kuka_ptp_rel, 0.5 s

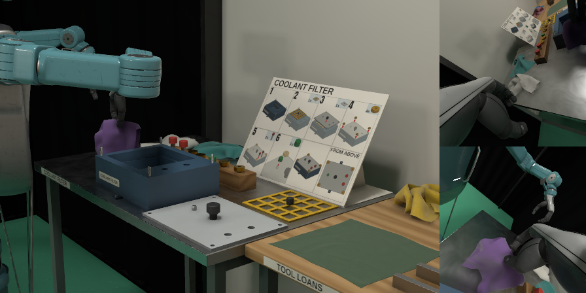R joints 91 59 -86 125 98 -50 -18, 401 -119 149, 1 9 -100, 18 98 9, 0, tips 18 42 123, 21 58 125, 5 57 125. L joints 94 58 -82 108 82 -58 11, 529 208 172, 0 0 -100, -76 65 0, 47, tips 15 -16 124, 21 -78 125, 4 -79 126. Torso joints 277. Base. Camera -447 -1663 511, 60 76 -24, 79 -62 0

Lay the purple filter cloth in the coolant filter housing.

R: PTP_REL {A1 -4.46, A2 5.54, A3 3.89, A4 -5.06, A5 14.36, A6 -5.04, A7 -24.09}
R: GRIP(0.0)
L: GRIP(47.4)
